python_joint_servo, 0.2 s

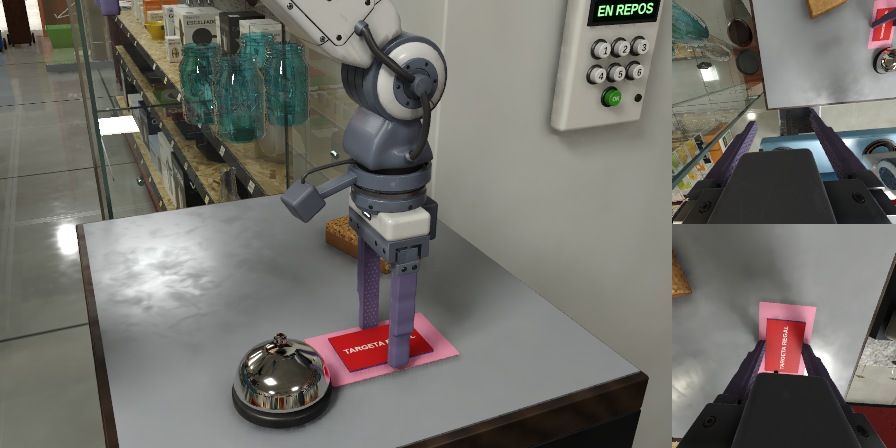R joints -2 32 102 0 46 2, 719 -170 16, 0 0 -100, -1 -100 0, 53. L joints -5 -12 104 0 88 5, 538 161 289, 0 0 -100, 0 -100 0, 80. Torso joints 934. Camera 479 -627 370, 35 83 -42, 92 -39 0
right.servo_j([-0.033, 0.566, 1.779, 0.000, 0.796, 0.040])
right.gripper.move(0.053)
left.servo_j([-0.094, -0.209, 1.819, 0.000, 1.532, 0.094])
left.gripper.move(0.080)
torso.move(0.934)

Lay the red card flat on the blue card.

right.servo_j([-0.033, 0.567, 1.779, 0.000, 0.796, 0.040])
right.gripper.move(0.064)
